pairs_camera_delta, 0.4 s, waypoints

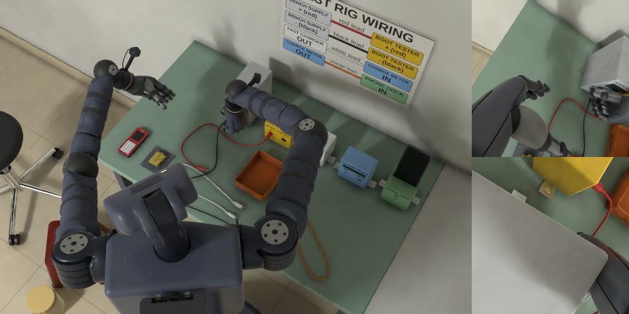R -31 -128 1865, -52 -1 85, 55 76 34, 0, tips 17 37 105, 19 56 107, 7 45 62, -10 43 56, -22 42 51. L -219 -180 1764, 74 64 21, -10 41 -91, 96, tips 15 12 123, 21 -106 124, 4 -106 125, -13 -107 122, -28 -104 102. Base. Camera 1569, -3 -51 -86

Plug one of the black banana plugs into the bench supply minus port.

R: position x=+6 y=-9 z=+3 rotation rx=+0.0 ry=+0.0 rz=+0.0 thumb thumb_x=+4 thumb_y=+18 thumb_z=-9 index index_x=+4 index_y=-19 index_z=-15 middle middle_x=+0 middle_y=+0 middle_z=+0 ring ring_x=+0 ring_y=+0 ring_z=+0 little little_x=+1 little_y=-1 little_z=+1 | L: position x=+0 y=+0 z=+1 | base forward=+0 left=+0 turn_left=+0.0
